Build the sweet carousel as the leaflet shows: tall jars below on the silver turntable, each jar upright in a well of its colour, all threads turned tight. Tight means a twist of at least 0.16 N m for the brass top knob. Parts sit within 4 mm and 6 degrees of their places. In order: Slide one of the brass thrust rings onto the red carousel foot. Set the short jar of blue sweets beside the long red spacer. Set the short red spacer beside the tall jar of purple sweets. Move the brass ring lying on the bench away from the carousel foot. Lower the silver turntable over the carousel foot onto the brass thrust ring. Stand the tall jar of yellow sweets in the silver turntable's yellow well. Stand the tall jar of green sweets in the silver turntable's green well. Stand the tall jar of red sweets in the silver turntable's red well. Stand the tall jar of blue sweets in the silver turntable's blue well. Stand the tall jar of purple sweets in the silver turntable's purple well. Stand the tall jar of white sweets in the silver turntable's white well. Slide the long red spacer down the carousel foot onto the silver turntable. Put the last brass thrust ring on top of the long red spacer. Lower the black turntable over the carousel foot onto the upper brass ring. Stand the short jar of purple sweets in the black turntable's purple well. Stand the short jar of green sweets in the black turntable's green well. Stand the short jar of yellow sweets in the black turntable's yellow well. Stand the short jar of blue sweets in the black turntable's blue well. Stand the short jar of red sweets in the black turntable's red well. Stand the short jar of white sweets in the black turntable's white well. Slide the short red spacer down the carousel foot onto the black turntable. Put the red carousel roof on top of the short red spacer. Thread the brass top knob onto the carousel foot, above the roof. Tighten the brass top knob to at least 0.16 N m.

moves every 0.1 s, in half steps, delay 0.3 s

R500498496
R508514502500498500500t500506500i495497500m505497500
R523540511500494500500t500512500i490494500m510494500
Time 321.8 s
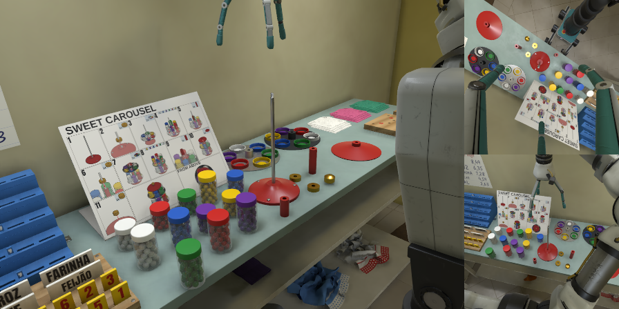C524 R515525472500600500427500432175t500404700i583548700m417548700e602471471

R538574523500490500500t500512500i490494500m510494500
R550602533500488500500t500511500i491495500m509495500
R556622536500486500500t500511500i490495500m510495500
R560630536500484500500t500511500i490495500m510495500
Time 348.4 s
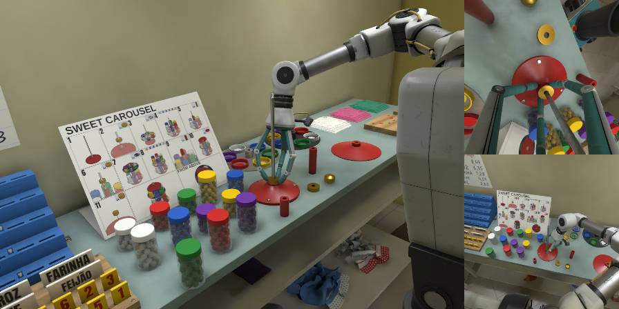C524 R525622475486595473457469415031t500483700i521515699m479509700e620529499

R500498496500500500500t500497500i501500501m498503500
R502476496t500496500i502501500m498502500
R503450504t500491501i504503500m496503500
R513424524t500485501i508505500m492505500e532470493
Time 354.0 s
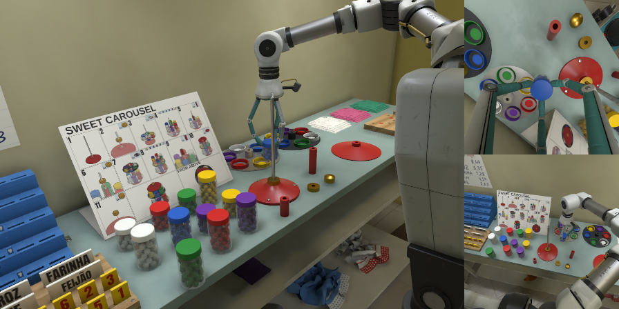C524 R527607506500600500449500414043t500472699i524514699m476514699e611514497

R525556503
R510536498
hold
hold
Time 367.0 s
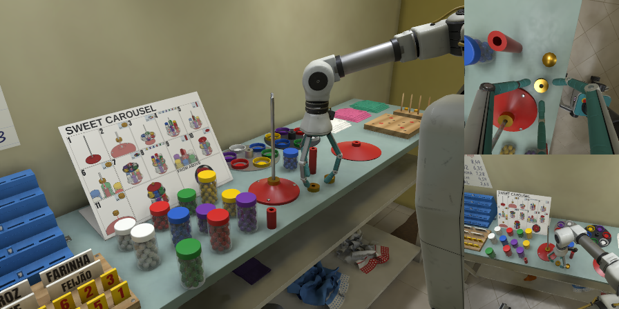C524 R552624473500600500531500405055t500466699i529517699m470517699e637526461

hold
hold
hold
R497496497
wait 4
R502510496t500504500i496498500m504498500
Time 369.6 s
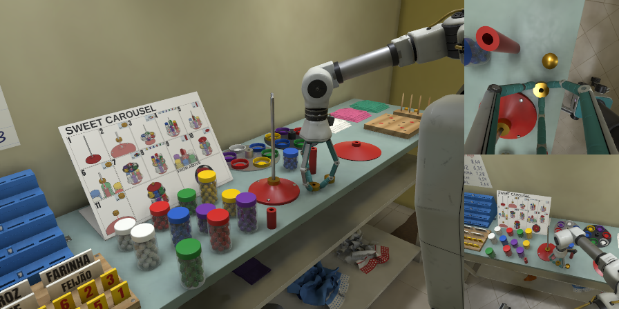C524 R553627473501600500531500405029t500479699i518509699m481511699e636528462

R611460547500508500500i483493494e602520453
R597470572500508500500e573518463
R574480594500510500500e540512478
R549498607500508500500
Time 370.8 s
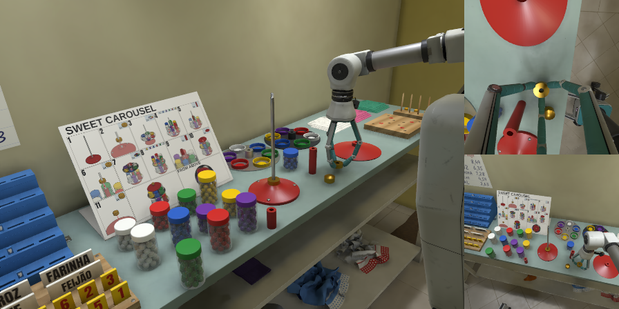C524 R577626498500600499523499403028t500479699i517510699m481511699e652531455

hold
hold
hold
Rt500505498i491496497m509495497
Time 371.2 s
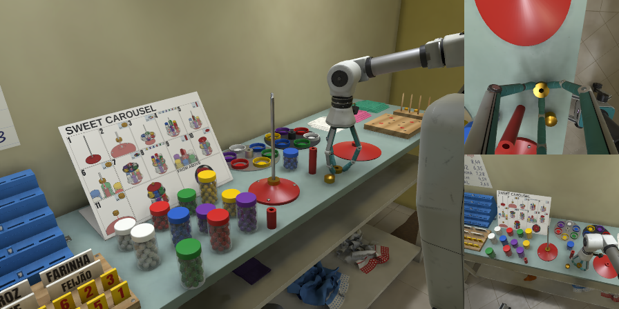C524 R577629499500600500523500403028t500479699i517510699m481511699e652533455

R500498496500502500500t500501500i500500501m501500500
Rt500499500i501500500m499501500
R499492497500500500500t500499500i502501500m499501500
R501462498t500498500m499501500
R498424499t500497500i502502500m498501500
R497388503t500491500i508505500m493504500
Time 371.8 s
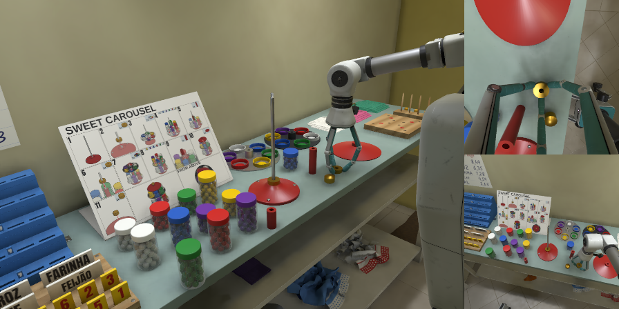C524 R576629499500600500523500403031t500478699i518511700m480511700e652533455

R491372511500504500500t500491501i509505500m492504500
R478388534496528498500
R465418559490554498500e434468530
R447458584486580498500t500499500m500501500e402470539
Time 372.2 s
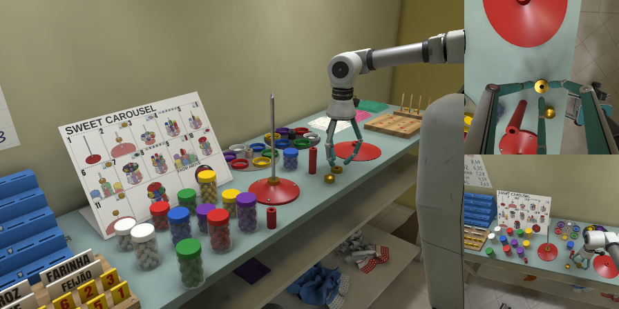C524 R576621499499600500523500403039t500474699i521513699m477513700e653532455

R431486596482594501500i501500500
R417502594483602503500t500499500
R403510581484604506500
R388512564485606509500
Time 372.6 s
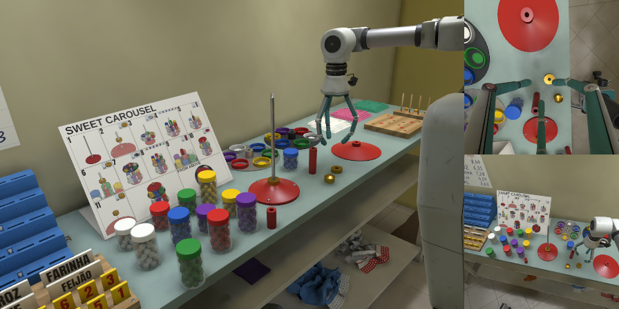C524 R572607506499600496501496400053t500467700i528517699m471516700e645527458

R378516549486606511500
R371516539489606515500
R369516534491606516500
R370516532492606518500
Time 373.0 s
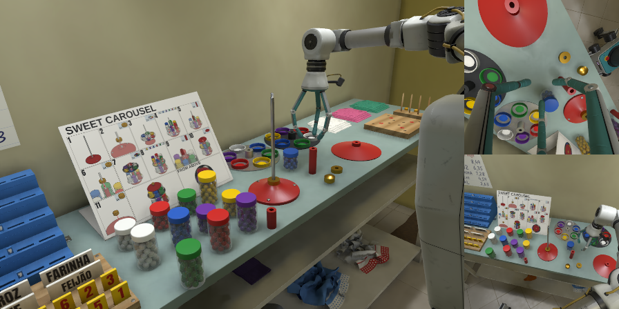C524 R558608520493599487448485416054t500467700i529517699m471517700e625527464

R368516531494606519500
R369518529497606521500
R371516528500604520500
R390522521501588518500
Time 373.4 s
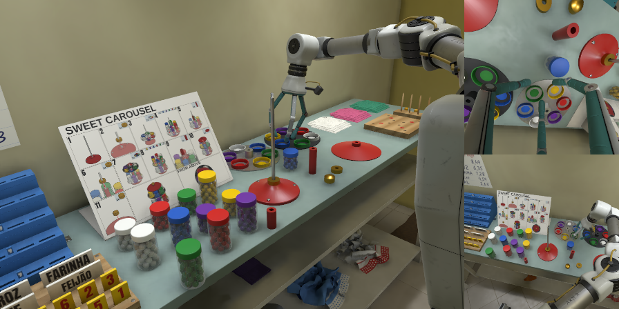C524 R536611527478597490412476458054t500467700i529517699m471517700e612532466

R415524515502568514500e459510499
R448522508502542510500e472508499
hold
R492502499
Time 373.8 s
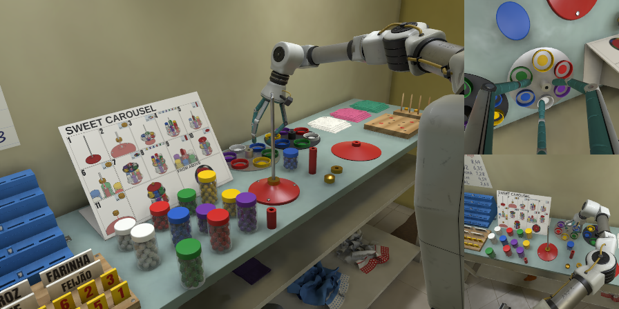C524 R515614533467594504406467510054t500467700i529517699m471517700e603534467

hold
hold
hold
hold
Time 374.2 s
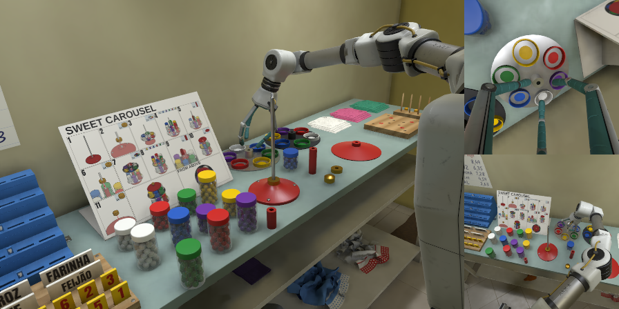C524 R509617534464593511411463526054t500467700i529517699m471517700e601534467

hold
hold
R502496496
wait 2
R502516496t500505500i496498500m505497500
R500536496
R500552496t500505500i496498500
R500552496500502500500t500505500i496498500m505497500
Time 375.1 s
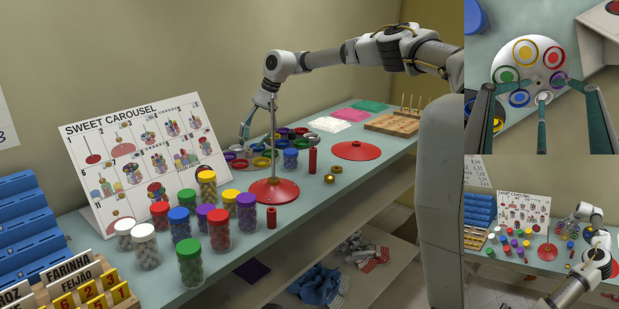C524 R509617534464593511411463526054t500467700i529517699m471517700e601534467

R500534496t500505500i496498500
R500518496t500505500i496498500m505497500
R500504496500500500500t500505500i496498500m505497500
Rt500505500i496498500
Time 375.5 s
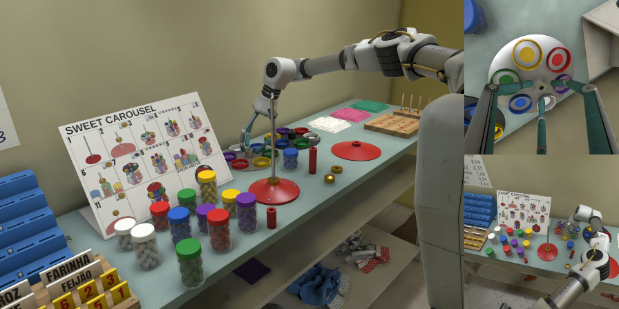C524 R509624534464593511411463527042t500473700i524514699m477514700e600538467

Rt500505500i496498500m505497500
Rt500505500i496498500m501499500
Rt500500499i496497501
Rt500507498i493495498m509494497
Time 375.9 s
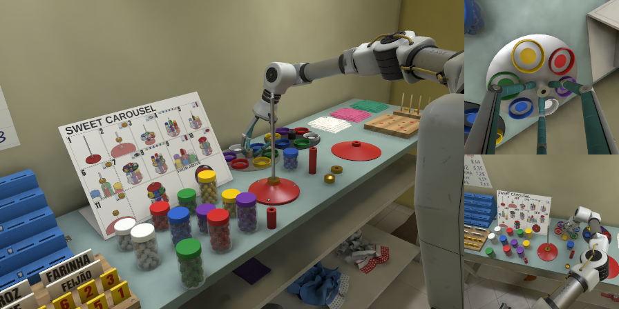C524 R509626534464593511411463527029t500480700i519512699m482511700e600539467

Rt500517494i480488492m523487491
Rt500523492i474485488m529484487
R500476496
R500440496t500520493i474485488
R499398497t500521493i472484487m529484487
R502362496t500524491i468482484m532483485
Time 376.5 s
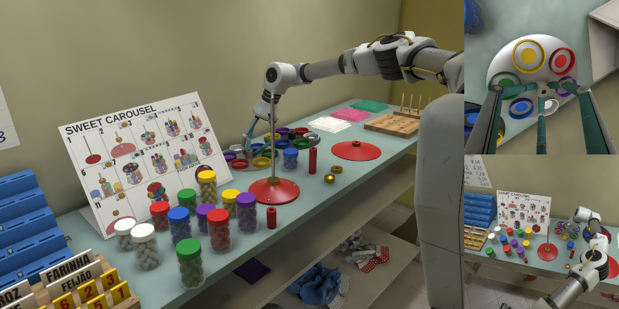C524 R509627534465593511411463527023t500484698i516510700m484509699e600539467

R502346495t500527490i465480482m536481483
R505340493t500528489i463479481m537481482
R515342487500496500500
R530348476500490500500
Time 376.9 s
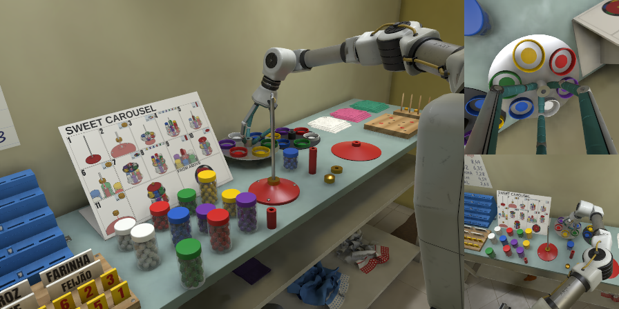C524 R509613534464593511411463527022t500484698i516510699m485508699e601533467

R552360462500480500500
R574376447500468500500
R590392435500460500500
R600406426500454500500e599472483
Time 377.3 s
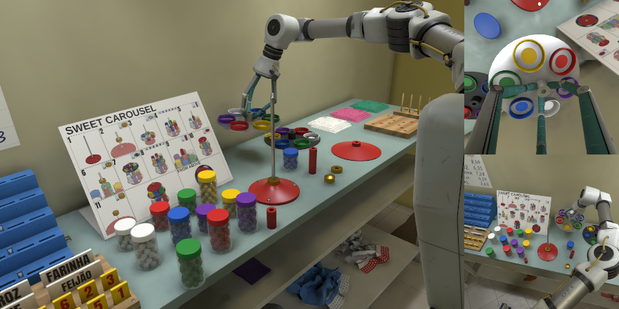C524 R511589533464593510411463524022t500484698i516510699m485508699e604523465

R607414423498452499500t500527489i463479480m538482481
R607418421498452499500
R607418421498452499500
R606418420500452500500
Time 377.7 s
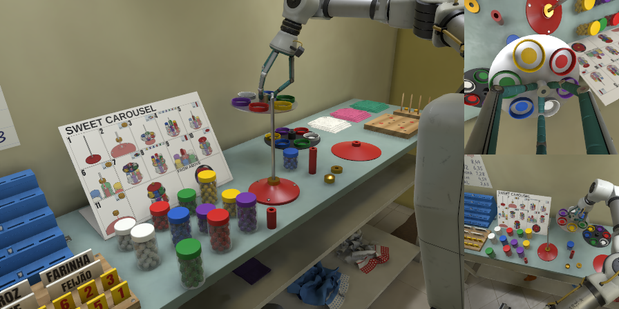C524 R525573523463593503407463505022t500484698i516510699m485508699e618516463

R596418418500452500500
R579418415498450499500
R551420411498448499500
R516424409498446499500
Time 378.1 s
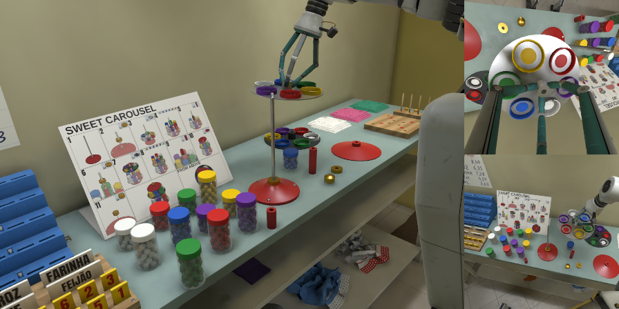C524 R542561511463593493409463482022t500484698i517510699m485509699e634514459

R478430407498446499500
R440436408500448500500e447464507
R411444410500450500500e423460512
R391448410500450500500t500526491i462480480m537482482e405460512
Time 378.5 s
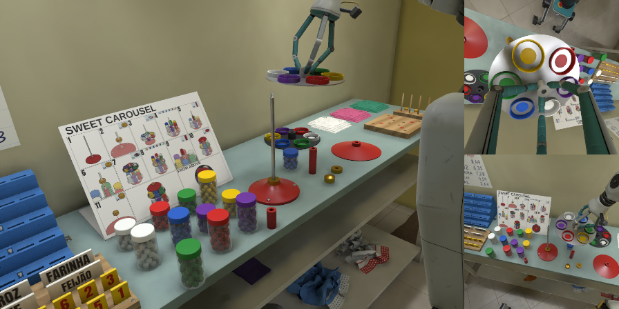C524 R550549497466593483418462457022t500484698i517510699m485509699e640513457

R387464415500454500500e400468513
R393488422500458500500e407480511
R416520439500468500500e432498511
R447550461e468520512
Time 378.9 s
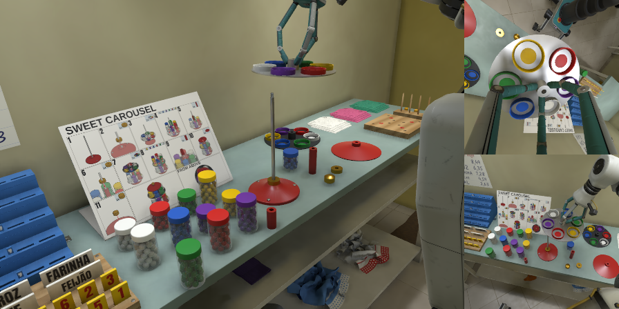C524 R537541483472593475432463437022t500485698i517510699m485509699e630507458

R477556479499490502500e495528511
R495542491t500525490i461479479m538483481e505524509
Re505512504
hold
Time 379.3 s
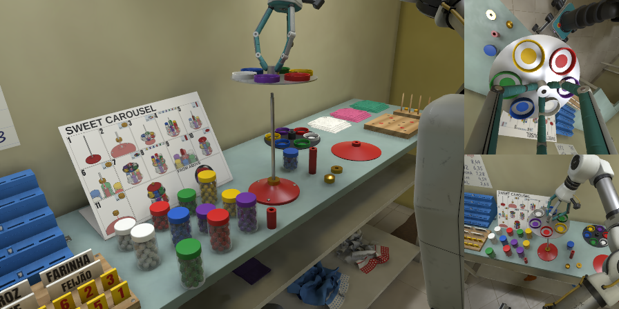C524 R524545473478593470444463426022t500485698i517510699m485509699e618504460

R500496496500500500500
hold
hold
R500498496501500498500
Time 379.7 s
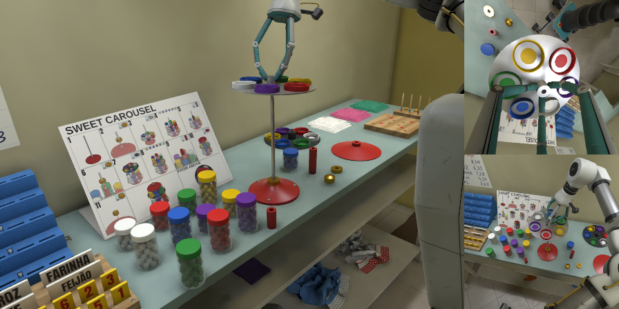C524 R524549473477593470445462426022t500485698i517510699m486509699e619507461

R498502495504500495500
R496506494508500492500
R494506493511500490500
R493508495510500491500
R495510496
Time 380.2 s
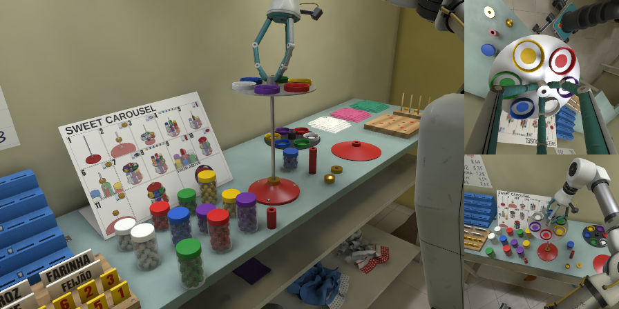C524 R524549473479593471444464425022t500485698i517510699m486509699e619507460

R498510495t500525491i460480479
R500510496
R502508496
R502508496
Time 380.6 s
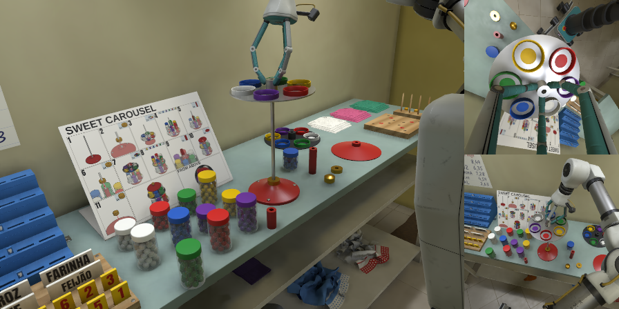C524 R523552473482595475443470424022t500485698i517510699m486509699e617505460

R502508496
R500508496
R500508496
R499508497
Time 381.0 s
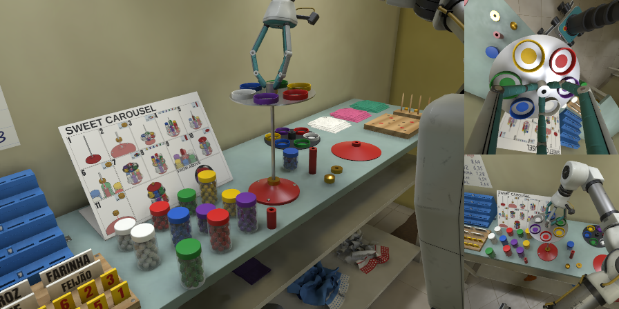C524 R523554473483595475443470424022t500485698i517510699m485509699e617506460

hold
R502502496t500524491i460480478m539484482
hold
hold
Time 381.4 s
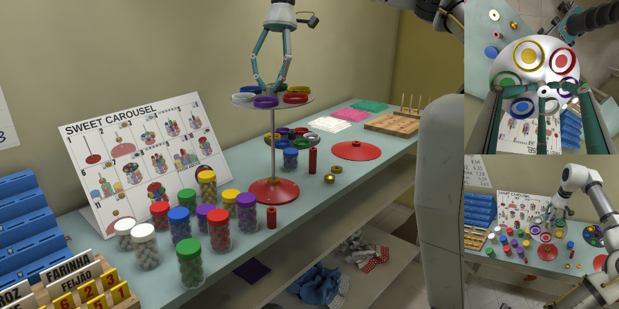C524 R523556473483595475443470424022t500485698i517510699m485509699e617507461

hold
R501522498499500502500
R501552498497500503500
R503578499493500506500
R503590499492500508500
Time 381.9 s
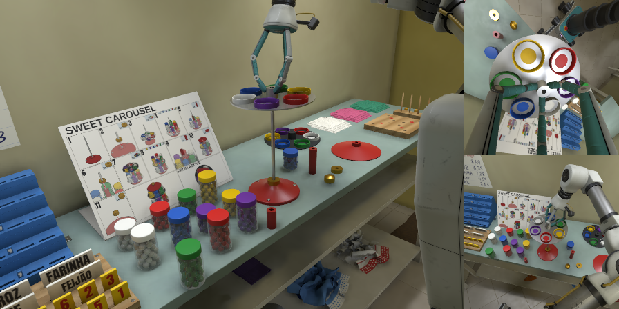C524 R523557473483595475443470424022t500485698i517510699m486509699e618507461

R503596499492500508500e525546509
R503600499495502507500e523546508
R501604498t501523492i459480478
R501608498
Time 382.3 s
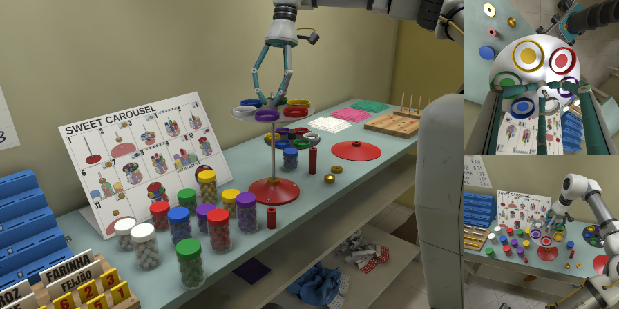C524 R523567473480594473444467424022t500485698i517510699m486509699e620513462

R499612497499500502500
R500614496
R499614497
R500614496
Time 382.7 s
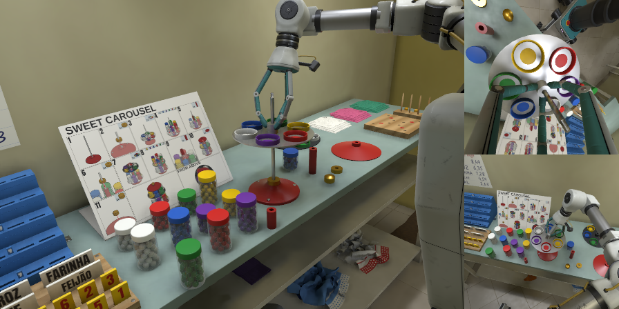C524 R523583473478593471444463426022t500485698i517511699m486510699e623520463

R500604496
R500592496e493536506
R502568496e494524504
R500546496
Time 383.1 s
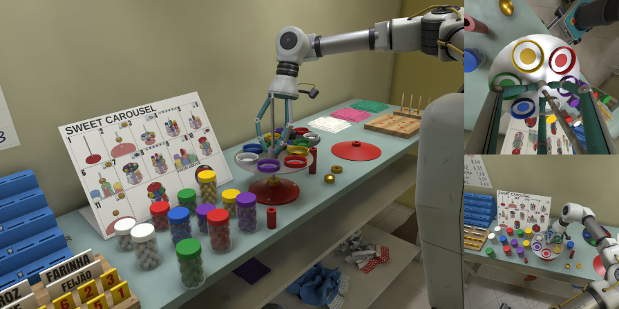C524 R523602473478593470444463426022t500485698i517511699m486510699e624527465

R499522497
Rt501522492i458481477m538482481
hold
hold
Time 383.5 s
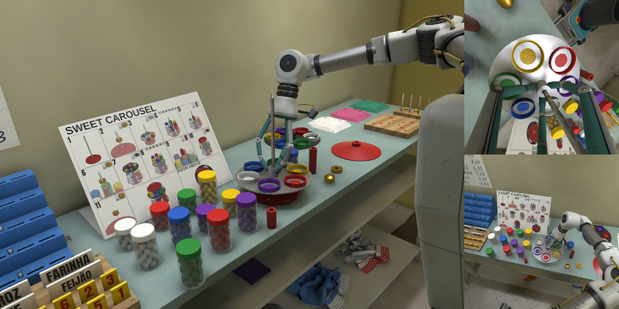C524 R523615473478593470444463426022t500485698i517511699m486510699e623531465

hold
hold
Rt501521493
R499496497
hold
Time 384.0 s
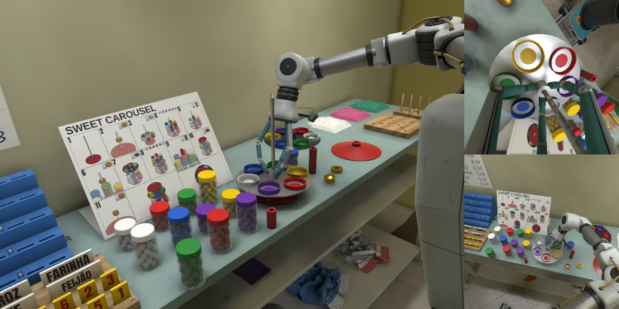C524 R523616473477593471444463426022t500485698i517511699m486510699e623532465

hold
R499498497t500511497i477490491m520491492
R499498497498502499500t500501500i500500501m500500501
Rt500499500i501500500m499500500
Rt500498500i501501500m499501500
Rt500498500i500501499m499501499
R499492497500498500500t500498499i501501499m498501499
R503468499t500490501i507504500m492504500
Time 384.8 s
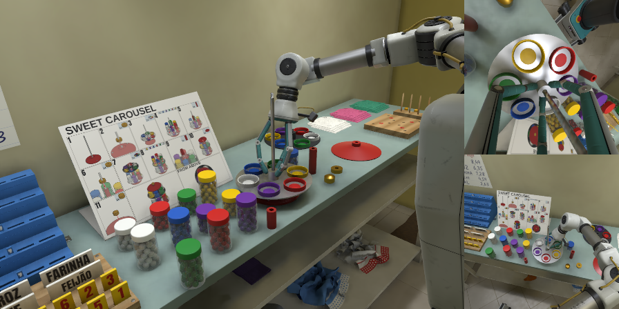C524 R523616473478593470444463426026t500483698i520512700m484511700e623532465

R507440505t500484501i512506500m487506500
R523414528t500482501i514508500m484508500
R532404551t500488500i509504500m489505500
R514416576503500497500i503501500
R478436589507500494500
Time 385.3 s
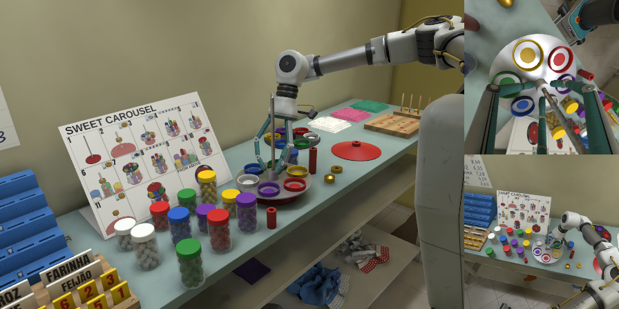C524 R523613474478593470444463426043t500473699i526516699m477515699e623531465

R435464592511500490500
R401484581516500488500
R378496549520500485500e339484498
R367502509523500484500e346480486
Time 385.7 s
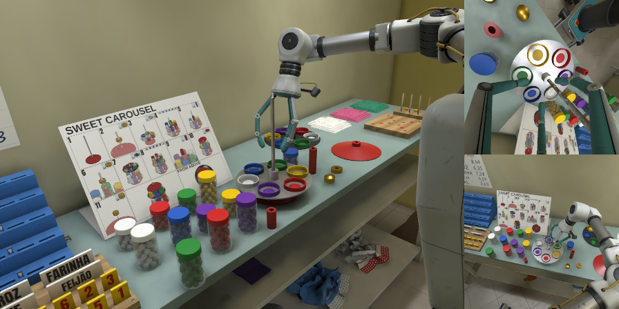C524 R526600484478593471444464425065t500461699i534520699m466519699e621527465

R373506461523500484500
R382506421522500486500
R393506396521500487500
R400506386520500489500
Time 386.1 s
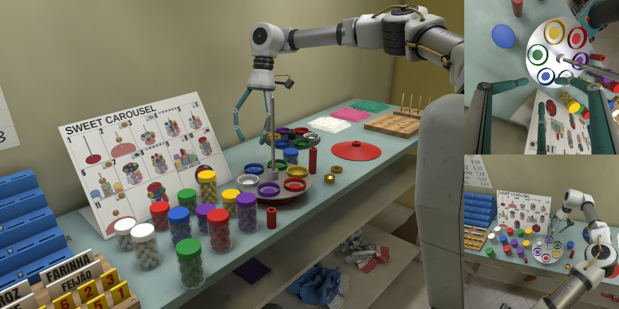C524 R510599495486597479442474423065t500461699i534519699m466519699e598524465

R402506380518500488500
R406510382516500488500
R417516395515500491500
R433522414512500492500
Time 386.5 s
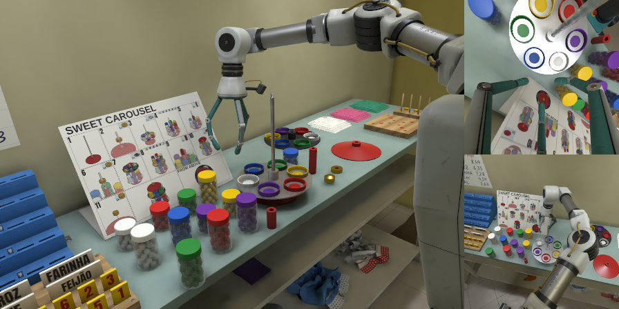C524 R492600483493599490440488421065t500461699i534519699m466519699e582520462

R459518445
hold
hold
hold
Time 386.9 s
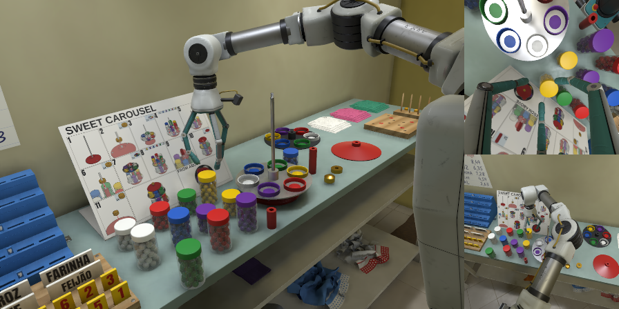C524 R479603467499600498440498420065t500461699i534519699m466519699e568517456

R500498496
hold
R499500497t500502500i498499500m502499500
R499512497t500504500i496498500m504498500
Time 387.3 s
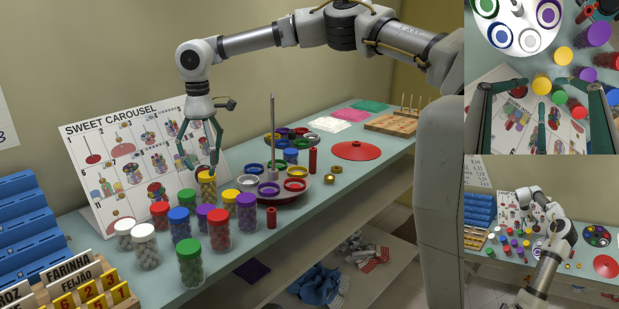C524 R477605463500600500440500420065t500461699i534519699m466519699e565517455

R501524498t500504500
R502532496t500504500i496498500m504498500e496512500
R502532496t500504500i496498500m504497500e496512500
R500522496t500504500i496498500m504497500e494510499
Rt500504500i496498500m504497500e496510500
